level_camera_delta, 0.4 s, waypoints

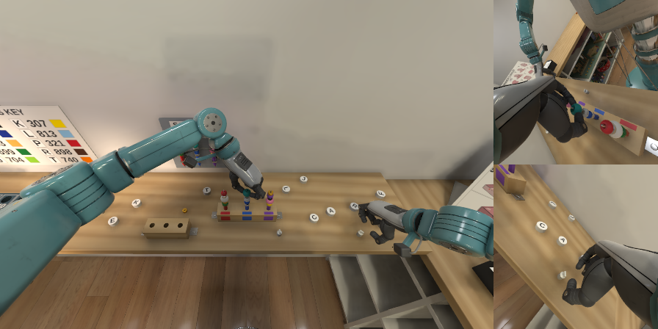R 345 517 258, 0 100 0, -17 0 99, 14, tips 17 26 106, 17 68 108, 7 44 74. L 3 441 322, 4 100 5, -86 1 50, 8, tips 17 -31 107, 18 -62 108, 7 -45 63. Base. Head 0 45. Camera 549, 0 71 71, 100 0 0

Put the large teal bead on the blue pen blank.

R500500500t500500500i500500500m500500500 L499509499495500504492t500497498i501506497m500500500 B500500500
